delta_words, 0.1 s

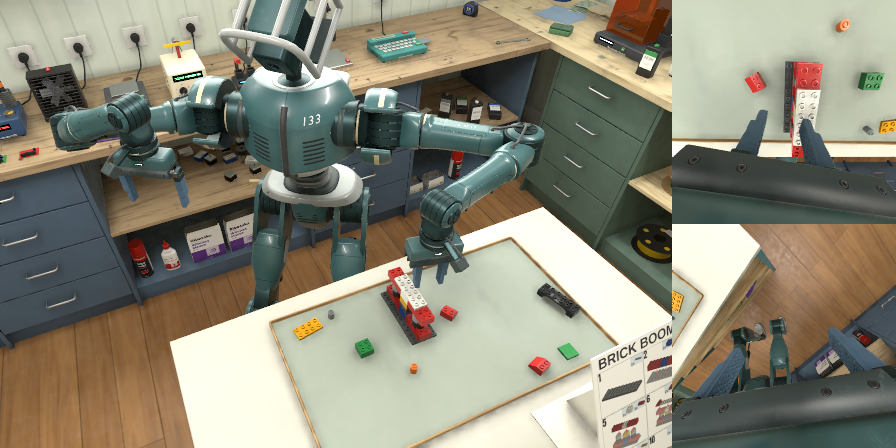R -398 672 807, 0 100 0, -98 0 18, 110. L 189 825 696, 0 100 0, -98 0 -19, 43. Base. Camera 958, -1 68 73, 100 2 0

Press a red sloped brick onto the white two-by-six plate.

R right 0 L right 27 down 13 near 1 cw 14 open 3
